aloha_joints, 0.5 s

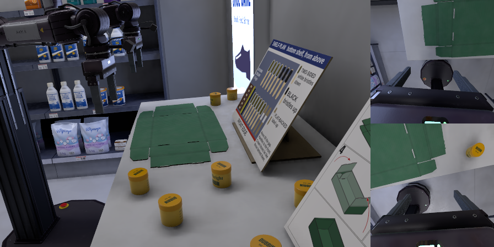R joints 3 0 19 92 -12 -95 -7, 446 -332 169, 0 0 -100, 0 -100 0, 110. L joints -1 0 -18 99 -1 -98 19, 427 110 187, 0 0 -100, 0 -100 0, 110. Torso joints 945. Base. Camera 749 -1131 389, -11 93 -34, 99 9 -8
[-0.011, 0.003, -0.312, 1.721, -0.011, -1.709, 0.324, 1.00, 0.045, -0.003, 0.333, 1.613, -0.203, -1.656, -0.130, 1.00, 0.945, 0.000, 0.000, 0.000]

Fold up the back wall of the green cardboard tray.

[-0.005, 0.000, -0.312, 1.711, -0.012, -1.707, 0.323, 1.00, 0.050, -0.001, 0.331, 1.605, -0.202, -1.655, -0.129, 1.00, 0.945, 0.077, -0.047, 0.038]
